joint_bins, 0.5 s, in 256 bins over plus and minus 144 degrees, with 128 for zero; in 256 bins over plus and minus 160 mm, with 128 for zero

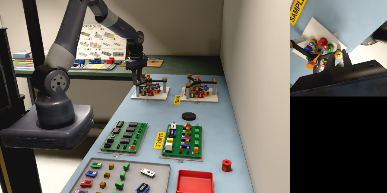R joints -54 37 87 0 56 88, 334 371 92, 1 0 -100, -56 -83 -1, 25. Torso joints 512. Base. Camera 570 -952 540, -14 92 -37, 99 14 -3

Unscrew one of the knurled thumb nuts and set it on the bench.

128 128 128 128 128 71 0 128 128 128 128
